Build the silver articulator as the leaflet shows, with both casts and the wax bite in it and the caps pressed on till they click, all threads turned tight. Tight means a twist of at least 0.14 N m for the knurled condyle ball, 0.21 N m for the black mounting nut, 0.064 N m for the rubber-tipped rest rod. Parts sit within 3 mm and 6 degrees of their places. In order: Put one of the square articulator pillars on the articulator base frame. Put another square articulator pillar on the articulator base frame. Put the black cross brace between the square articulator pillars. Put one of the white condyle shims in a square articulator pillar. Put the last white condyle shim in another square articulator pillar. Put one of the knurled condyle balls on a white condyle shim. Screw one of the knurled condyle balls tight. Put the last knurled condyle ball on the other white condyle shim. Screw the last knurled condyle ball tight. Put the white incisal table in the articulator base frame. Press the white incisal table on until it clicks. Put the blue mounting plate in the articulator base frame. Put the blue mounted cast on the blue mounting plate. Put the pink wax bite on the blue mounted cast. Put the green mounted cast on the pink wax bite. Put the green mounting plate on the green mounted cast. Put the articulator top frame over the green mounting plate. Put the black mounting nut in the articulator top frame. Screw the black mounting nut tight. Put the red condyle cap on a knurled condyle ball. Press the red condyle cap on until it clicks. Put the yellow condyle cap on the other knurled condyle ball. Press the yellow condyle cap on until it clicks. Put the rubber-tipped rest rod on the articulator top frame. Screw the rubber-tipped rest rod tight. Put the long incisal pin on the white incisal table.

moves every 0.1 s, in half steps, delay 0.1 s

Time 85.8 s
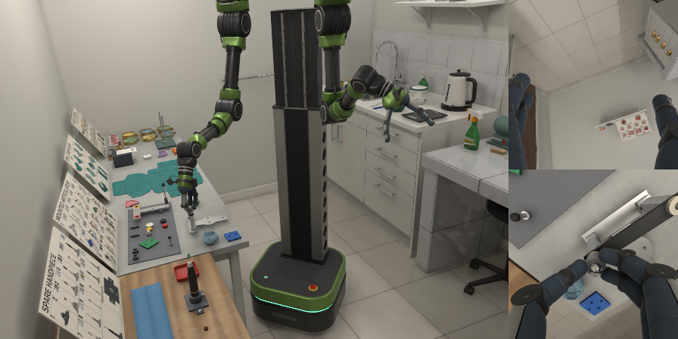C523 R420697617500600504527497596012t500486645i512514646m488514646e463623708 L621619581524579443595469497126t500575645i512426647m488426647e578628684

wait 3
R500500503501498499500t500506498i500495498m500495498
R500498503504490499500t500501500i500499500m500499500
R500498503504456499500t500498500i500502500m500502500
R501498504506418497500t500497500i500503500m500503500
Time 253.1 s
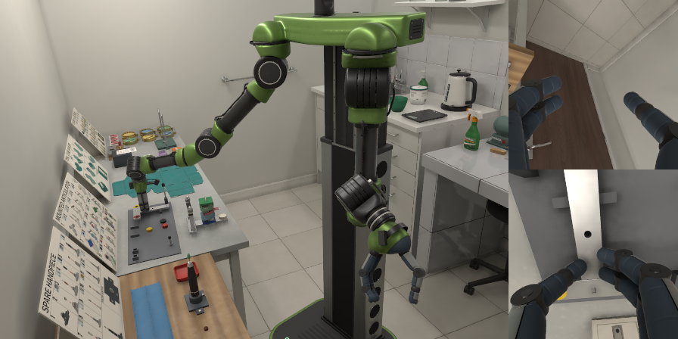C523 R360716664500600499526499403011t500483646i512512647m488512648e446636636 L558653422492579439580469449067t500542645i512458647m488459647e573662533

Rt500519492i500487494m500487494
R503500500t500521491i500485493m500485493
hold
hold
hold
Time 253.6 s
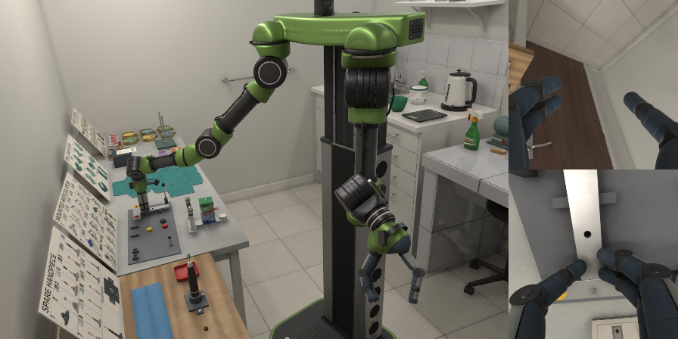C523 R360716664500600499526499403011t500484646i512512647m488512647e447636636 L558653422492579439580469449067t500542645i512458647m488459647e573662533

R507478496
R516458491
R539442478
R565440462
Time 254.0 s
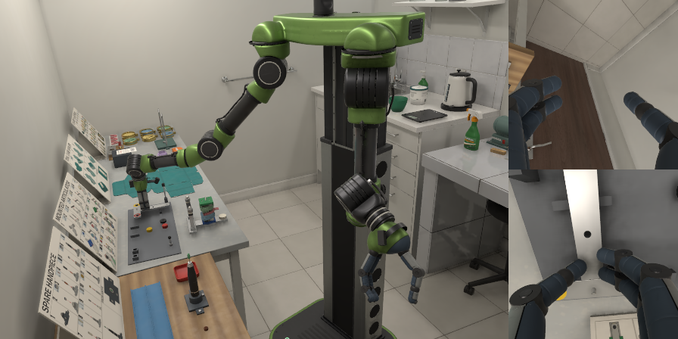C523 R362711663500600499526499403011t500484646i512512647m488512647e451640635 L558653422492579439580469449067t500542645i512458647m488459647e573662533

R587452447501500499500
R597466441
R590480444501502499500
R573488455
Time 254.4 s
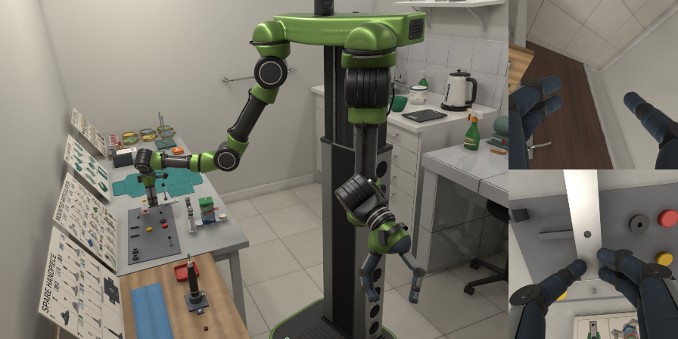C523 R377705654500600500526500403011t500484646i512512647m488512647e467651630 L558653422492579439580469449067t500542645i512458647m488459647e573662533

R545494472
hold
hold
R503498500500500500500
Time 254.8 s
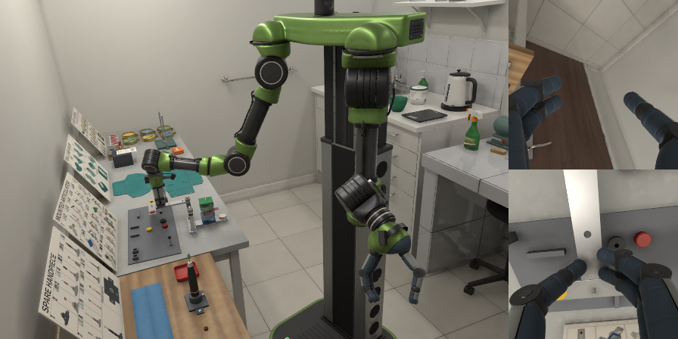C523 R382705650500600500525500403011t500484646i512512647m488512647e473654629 L558653422492579439580469449067t500542645i512458647m488459647e573662533

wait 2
R503494500 L503496500
R503484500e499486499 L503486500e499488499
R503470500e499472499 L503472500e500472500
R503454500e499456499 L503456500e500456500
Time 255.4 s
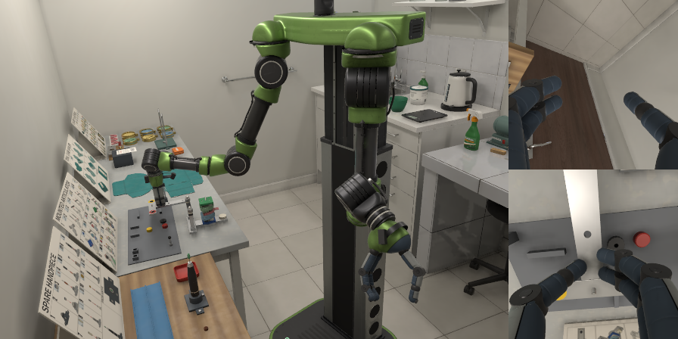C523 R382703650500600500525500403011t500484646i512512647m488512647e473652629 L558651422492579439580469449067t500542645i512458647m488459647e573660533

R503440500e497448500 L503444500e499448496
R503434500e497446500 L503436500e497446494
R503434500e497446500 L503436500e496446493
R501440499e497446500 L503442500e499446496
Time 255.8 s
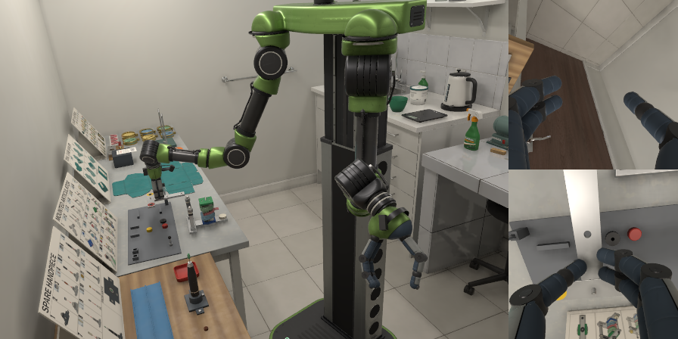C523 R382692650500600500525500403011t500484646i512512647m488512647e473643629 L558641422492579439581469449067t500542645i512458647m488459647e572651532

R500442500e497446500 L503446500e499446499
R501446501e497446500 L503448500e500446500
R501446501e499446499 L503450500e501446501
R503446500e500446500 L503448500e500446500
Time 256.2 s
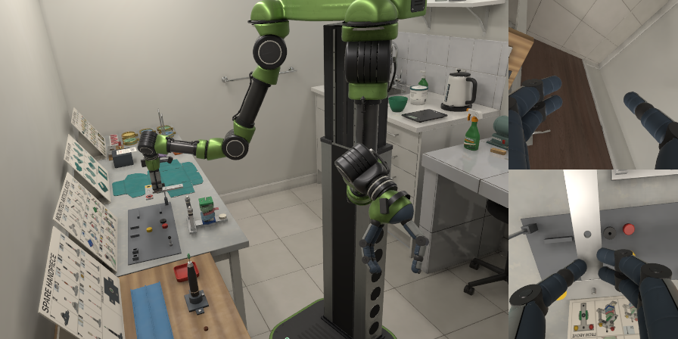C523 R382683650500600500525500403011t500484646i512512647m488512647e473634629 L558632422492579439580469449067t500542645i512458647m488459647e572642532

R503444500e499446499 L503446500e500446500
R503444500e499446499 L503446500e500446500
R503446500e499446499 L503448500e501446501
R503456500e500446500 L503458500e503446506
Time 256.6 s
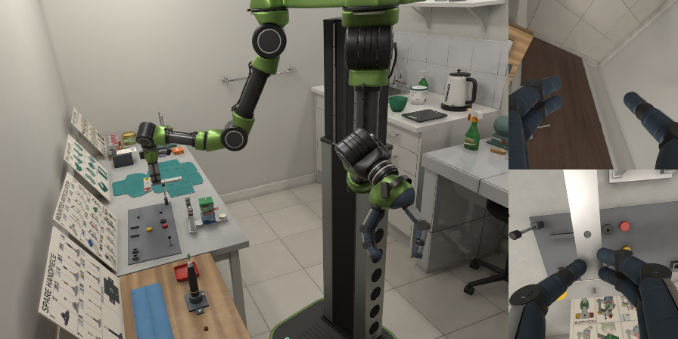C523 R382674650500600500525500403011t500484646i512512647m488512647e473625629 L558623422492579439580469449067t500542645i512458647m488459647e572633532

R503470500e500460500 L504472502e502460509
hold
hold
hold
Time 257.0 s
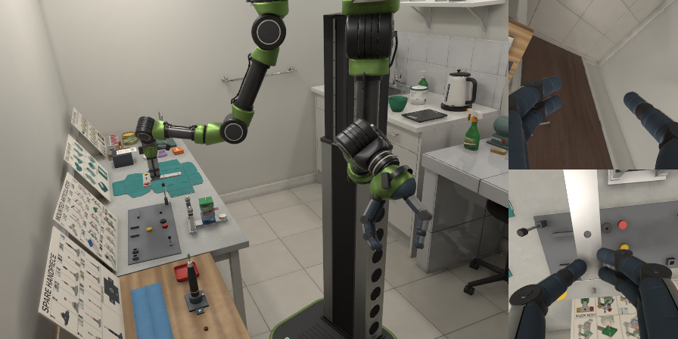C523 R382671650500600500525500403011t500484646i512512647m488512647e473620629 L558619422492579439580469449067t500542645i512458647m488459647e573628533

hold
R523496493
R546496482
R575498472 L503498500
R594498463
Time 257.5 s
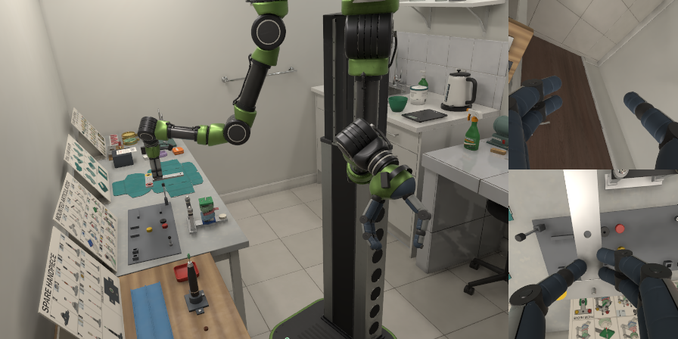C523 R388671648500600500525500403011t500484646i512512647m488512647e479622628 L558619422492579439580469449067t500542645i512458647m488459647e573628533

R609502457500502500500
R621508451 L503500500
R624516452
R621526451
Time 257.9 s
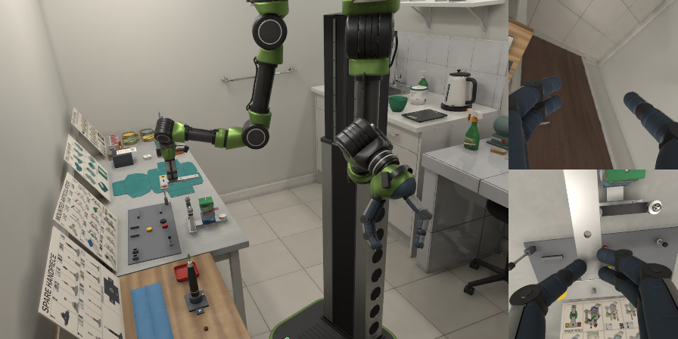C523 R407672640500600500524500403011t500484646i512512647m488512647e497627626 L558619422492579439580469449067t500542645i512458647m488459647e573628533

R612542457499502499500
R598556462
R569564475
R540562485
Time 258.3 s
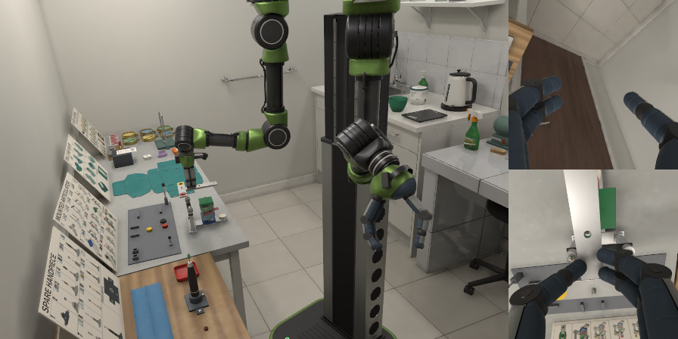C523 R424681633500600500523500403011t500484646i512512647m488512647e514628627 L558619422492579439580469449067t500542645i512458647m488459647e573628533

R517542495
R507522499
hold
hold
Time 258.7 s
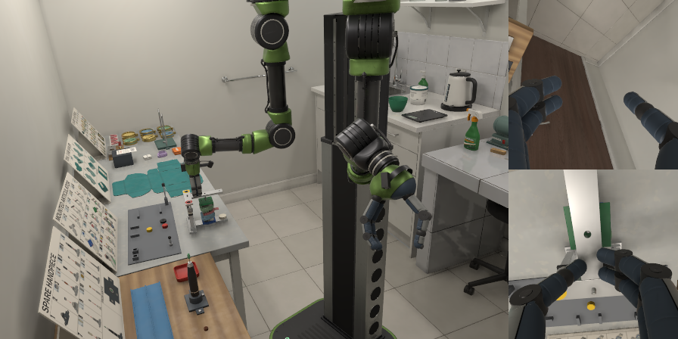C523 R426687632500600500523500403011t500484646i512512647m488512647e516628627 L558619422492579439580469449067t500542645i512458647m488459647e573628533

R501496501499500501500
R501496501
hold
R501500501
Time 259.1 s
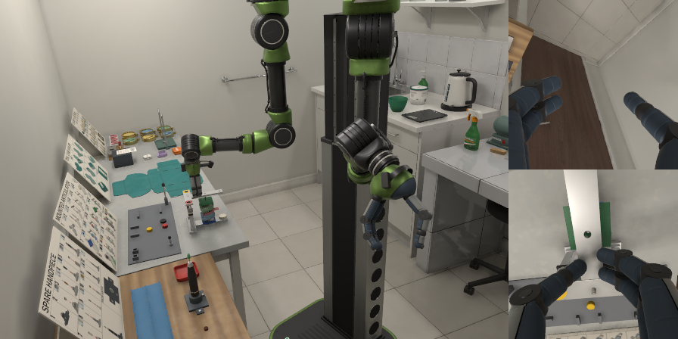C523 R426687632500600499523499403011t500484646i512512647m488512647e516628627 L558619422492579439580469449067t500542645i512458647m488459647e573628533

R500506500
R500510500499500501500
R500510500
R501510501
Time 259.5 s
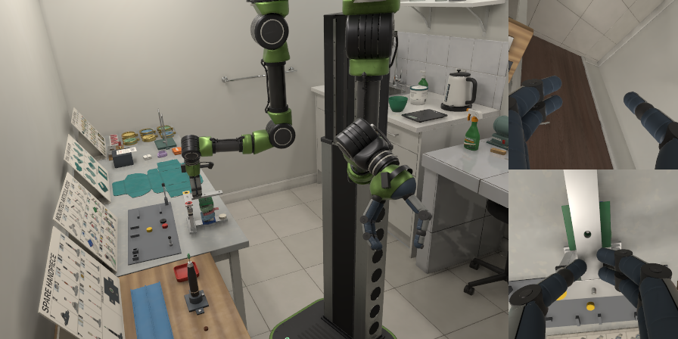C523 R426688632500600499523499403011t500484646i512512647m488512647e516628627 L558619422492579439580469449067t500542645i512458647m488459647e573628533

R501510501
R501512501
R501510501
R501510501
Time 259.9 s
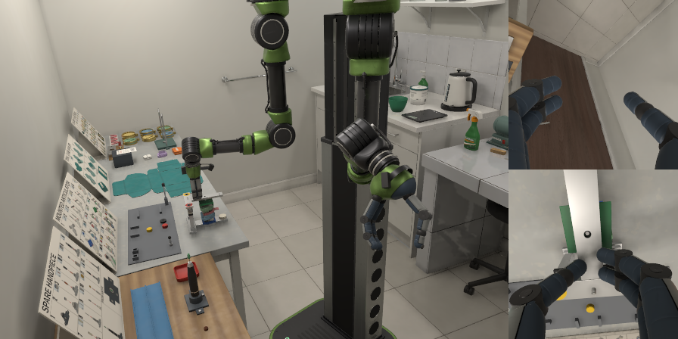C523 R426690632500600499523499403011t500484646i512512647m488512647e516628627 L558619422492579439580469449067t500542645i512458647m488459647e573628533

R501510501
R501512501
R501512501
R501510501
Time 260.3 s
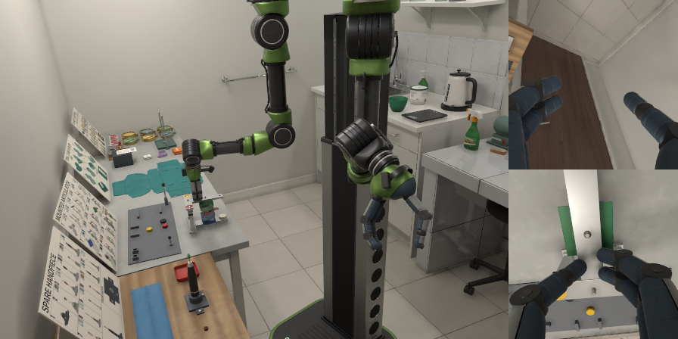C523 R426692632499600499523499403011t500484646i512512647m488512647e516628627 L558619422492579439580469449067t500542645i512458647m488459647e573628533

hold
R501498501
hold
hold
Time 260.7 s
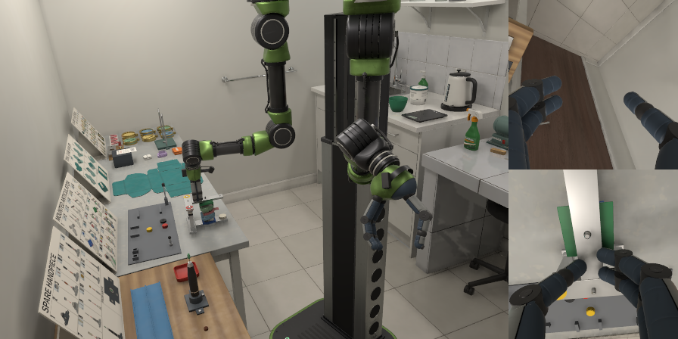C523 R426692632500600499523499403011t500484646i512512647m488512647e515628627 L558619422492579439580469449067t500542645i512458647m488459647e573628533

hold
hold
hold
hold
Rt500518492i500487494m500487494
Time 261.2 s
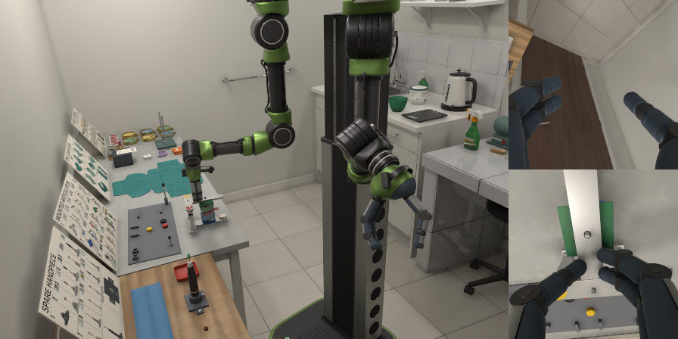C523 R426692632499600499523499403011t500484646i512512647m488512647e515628627 L558619422492579439580469449067t500542645i512458647m488459647e573628533

R501498501t500507496i500497497m500497497
R501496501t500495499i500508499m500508499
R500492500501498501500t500490500i500511500m500511500
R494478503501490501500t500489501i500512501m500512501
R480466505500476500500t500493501i500507501m500507501
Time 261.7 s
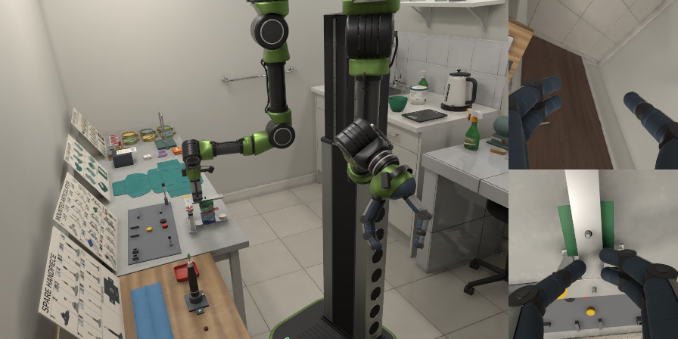C523 R426692632499600499524499403023t500479645i512520646m488519646e516628627 L558619422492579439580469449067t500542645i512458647m488459647e573628533

R444468513500454500500m500503500
R407480523500436500500
R377502529501422499500
R363522534501418499500
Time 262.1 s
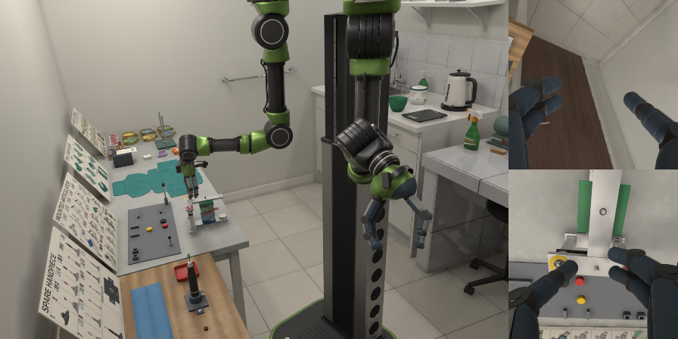C523 R415687634500600499550499413032t500475645i512524647m488524647e508628627 L559619422492579439580469449067t500542645i512458647m488459647e573628533

R360546534500418500500
R367566532500422503500
R391588526500430503500
R417604522500442503500
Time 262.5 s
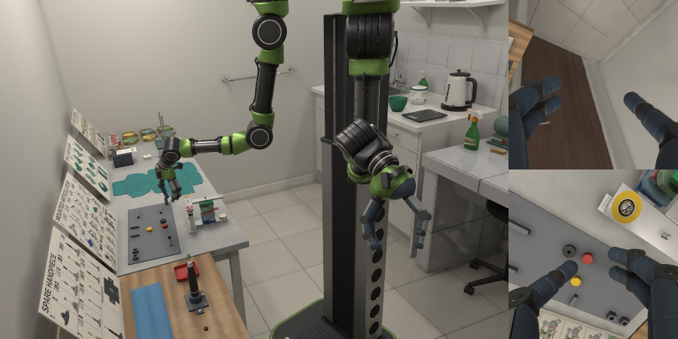C523 R392696640502600499584498445033t500475646i512524647m488524647e489625628 L558619422492579439580469449067t500542645i512458647m488459647e573628533

R450602513500458503500
R474588507500474503500
R494556503500486503500
R501528501
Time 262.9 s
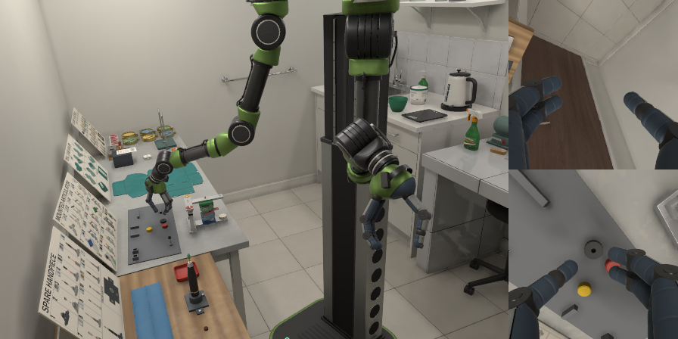C523 R383712642502600500594498467033t500474646i512524647m488524647e477622630 L558619422492579439580469449067t500542645i512458647m488459647e573628533

hold
hold
hold
hold
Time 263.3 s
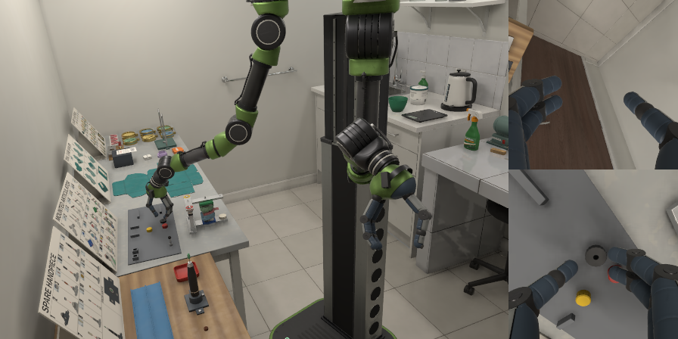C523 R383714642501600500595499468033t500474646i512524647m488524647e477622630 L558619422492579439580469449067t500542645i512458647m488459647e573628533

hold
R503508497
R503516497
R504526499499500499500
R503530500
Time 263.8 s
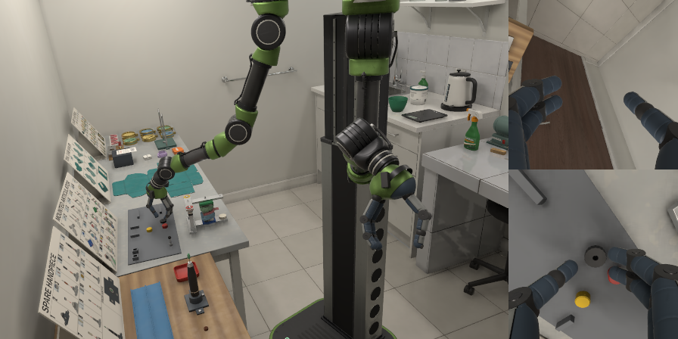C523 R383716642501600500595499468033t500474646i512524647m488524647e476621630 L558619422492579439580469449067t500542645i512458647m488459647e573628533

R503526500
R503518500
R503508500
hold
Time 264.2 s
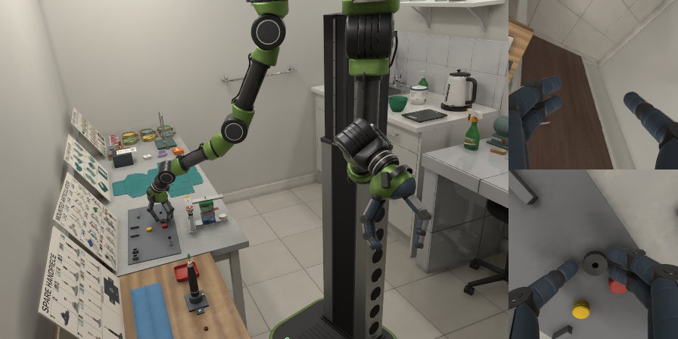C523 R383721641502600499595498468033t500474646i512524647m488524647e473620630 L558619422492579439580469449067t500542645i512458647m488459647e573628533

hold
hold
Rt500505500i500494500m500495500
hold
Rt500505500m500495500
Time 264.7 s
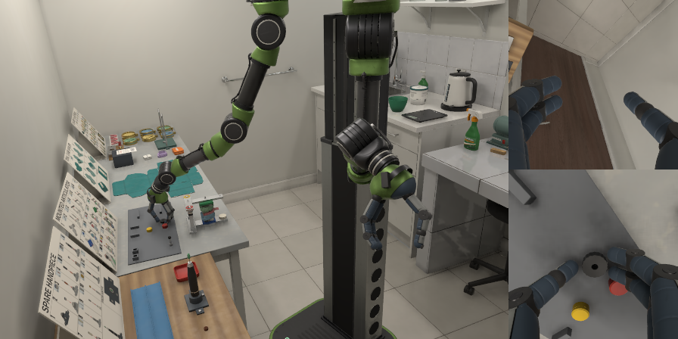C523 R383721641502600499595498468026t500477645i512521647m488521647e473620630 L558619422492579439580469449067t500542645i512458647m488459647e573628533

Rt500505500i500494500m500495500
Rt500505500i500494500m500495500
Rt500501500i500499500m500495500
Rt500503499i500497499m500498499
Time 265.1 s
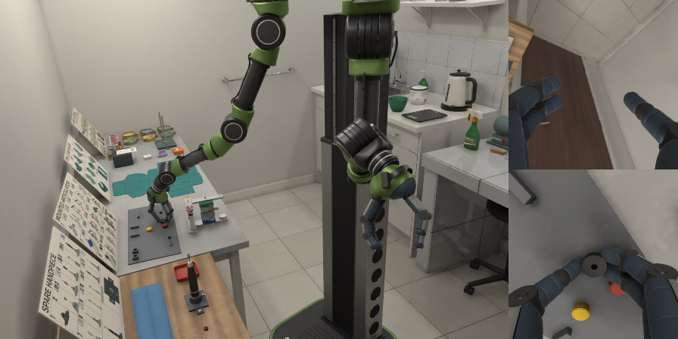C523 R383721641502600499595498468021t500480646i512517648m488518647e473620630 L558619422492579439580469449067t500542645i512458647m488459647e573628533

Rt500507497i500494497m500496498
Rt500512496i500491497m500493497
Rt500512496i500491497m500492497
hold
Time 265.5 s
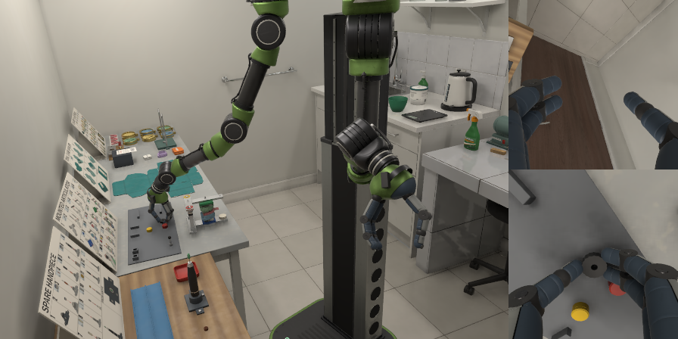C523 R383721641502600499595498468019t500481645i512517647m488517646e473620630 L558619422492579439580469449067t500542645i512458647m488459647e573628533

Ri500491497
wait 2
R501472499500498500500
R505442493500496500500
R509410478501490501500
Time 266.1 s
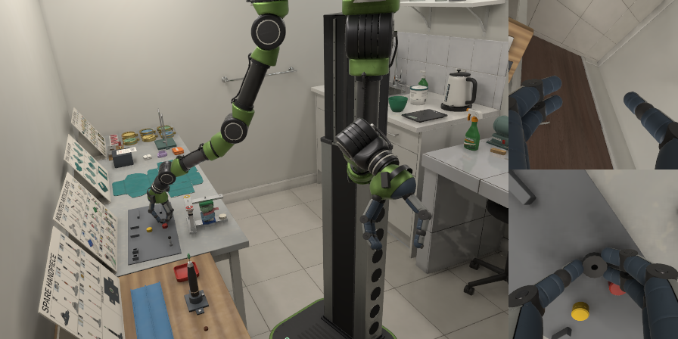C523 R383719641502600499595498469019t500481645i512517647m488517646e476621630 L558619422492579439580469449067t500542645i512458647m488459647e573628533

R519390456501484501500
R530386426499476501500
R540390401499472501500
R548406380499470499500
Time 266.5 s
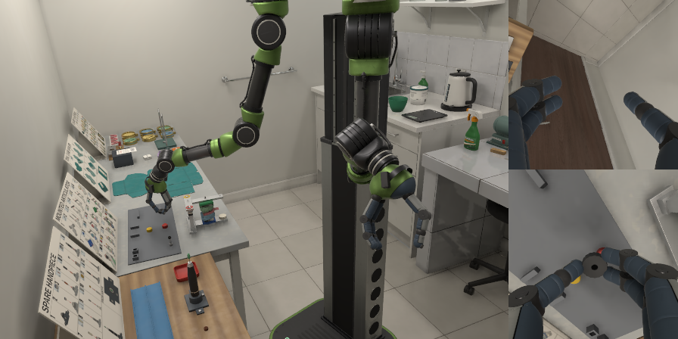C523 R386701633501600500598499478019t500481645i512517647m488517646e489625627 L558619422492579439580469449067t500542645i512458647m488459647e573628533

R551420366500468500500
R554436358499468499500
R557446352499466499500
R557456350499466499500
